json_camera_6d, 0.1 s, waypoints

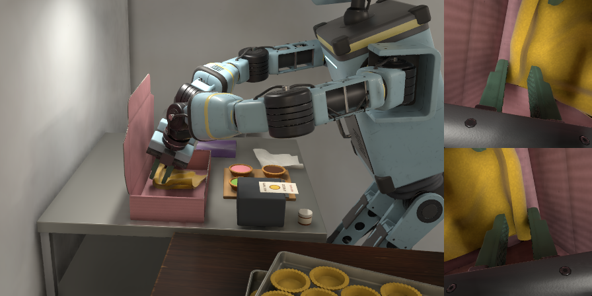R -167 49 1439, -40 89 20, -91 -39 -11, 24. L -170 77 1359, -38 75 54, 92 39 11, 24. Base. Camera 580, 3 -94 -35
{"right": {"position": [-0.167, 0.049, 1.439], "rotation": [0.020, 0.230, -0.973, -0.915, -0.389, -0.111], "gripper": 0.024}, "left": {"position": [-0.170, 0.077, 1.359], "rotation": [0.130, -0.537, 0.833, 0.916, 0.388, 0.107], "gripper": 0.024}, "base": [0.000, 0.000, 0.000]}

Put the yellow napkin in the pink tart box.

{"right": {"position": [-0.167, 0.045, 1.437], "rotation": [0.020, 0.230, -0.973, -0.914, -0.389, -0.111], "gripper": 0.024}, "left": {"position": [-0.170, 0.074, 1.357], "rotation": [0.126, -0.541, 0.831, 0.921, 0.376, 0.105], "gripper": 0.024}, "base": [0.000, 0.000, 0.000]}
